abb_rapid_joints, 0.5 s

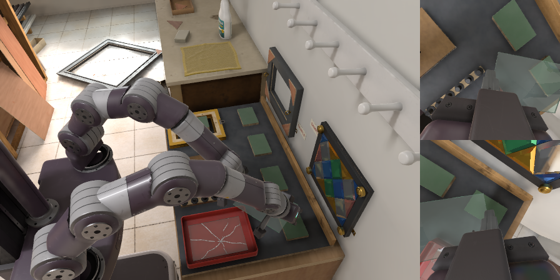R joints -7 45 20 70 24 17 -59, 652 -93 86, 48 18 -86, 64 -74 20, 0. L joints -26 36 27 76 -34 38 94, 532 44 80, 27 24 -93, 67 -75 0, 0. Torso joints 635. Base. Camera 366 -543 923, 8 70 -71, 98 -17 -5
T_ROB_R: MoveAbsJ [-6.8,44.8,20.4,69.5,24.3,16.8,-58.5], vmax, fine, tool0;
T_ROB_R: g_MoveTo 0.0;
T_ROB_L: MoveAbsJ [-25.9,35.6,26.9,76.0,-33.6,37.8,93.8], vmax, fine, tool0;
T_ROB_L: g_MoveTo 0.0;
Set_torso [635.2];
Set_base [0.0,0.0,0.0];

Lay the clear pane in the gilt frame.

T_ROB_R: MoveAbsJ [-9.3,41.0,27.7,65.1,39.9,26.2,-88.6], vmax, fine, tool0;
T_ROB_L: MoveAbsJ [-30.4,28.4,32.1,82.1,-33.1,42.7,118.4], vmax, fine, tool0;
